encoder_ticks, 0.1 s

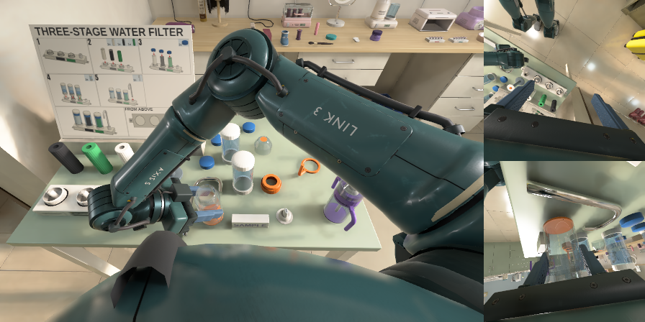R joints 95 -19 -128 83 -82 103 -5, 364 -35 71, 15 -77 -62, 98 20 -2, 57. L joints 0 126 28 109 134 -100 33, 322 328 418, 0 0 -100, 0 100 0, 110. Torso joints 414. Base. Head -19 50. Camera 103 -25 518, 61 -21 -76, -32 -95 0
3129,1831,591,2987,1115,3224,1988,57,2049,3484,2372,3287,3573,911,2418,110,414,0,0,2048,1836,2614

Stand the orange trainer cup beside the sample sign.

3125,1830,589,2984,1114,3223,1988,47,2049,3484,2372,3288,3573,911,2418,110,414,0,0,2048,1836,2614
